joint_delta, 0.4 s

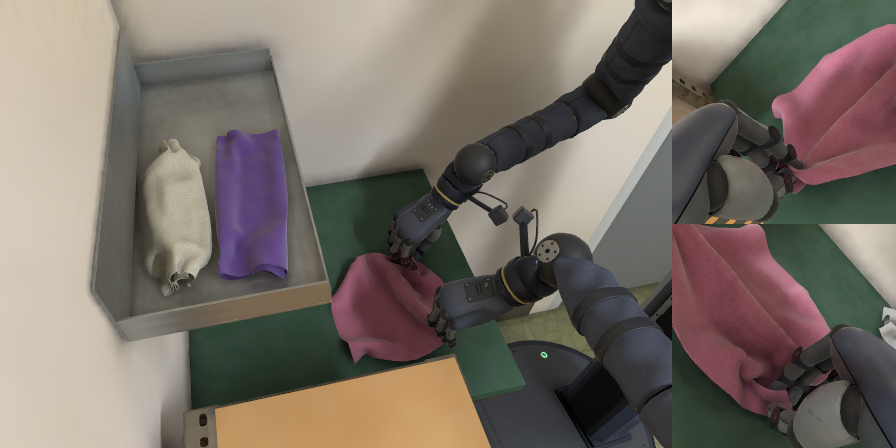R joints -18 21 -8 109 14 -46 5, 406 -237 14, 6 1 -100, 98 18 6, 4, tips 16 41 122, 21 59 125, 4 60 125, -13 55 122, -28 58 109. L joints 55 16 -102 103 10 -75 89, 423 -52 85, 5 -1 -100, -96 28 -5, 0, tips 16 -51 120, 24 -57 126, 4 -52 124, -12 -49 122, -27 -51 109. Torso joints 917. Camera 713 286 818, -18 -62 -76, -96 28 -1

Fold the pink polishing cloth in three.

R500501500499501499500496t504529486i499482493m500490496r500499500l500498500 L500500500500500500500500t504480488i496522491m501507496r500500500l500500500
